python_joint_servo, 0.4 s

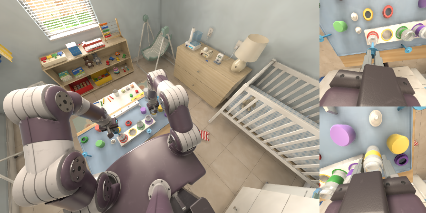R joints 6 50 42 72 1 16 -4, 445 -227 89, 0 1 -100, -3 -100 -1, 52. L joints -16 21 29 114 0 16 4, 360 102 251, 1 0 -100, -20 -98 0, 12. Torso joints 856. Base. Camera 0 -37 937, 46 -26 -85, -50 -87 0
right.servo_j([0.098, 0.868, 0.730, 1.263, 0.012, 0.282, -0.077])
right.gripper.move(0.052)
left.servo_j([-0.275, 0.366, 0.500, 1.993, 0.002, 0.273, 0.074])
left.gripper.move(0.012)
torso.move(0.856)
base.move(0.000, 0.000, 0.000)

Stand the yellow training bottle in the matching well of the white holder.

right.gripper.move(0.050)
left.servo_j([-0.273, 0.399, 0.515, 1.974, 0.003, 0.244, 0.072])
left.gripper.move(0.009)
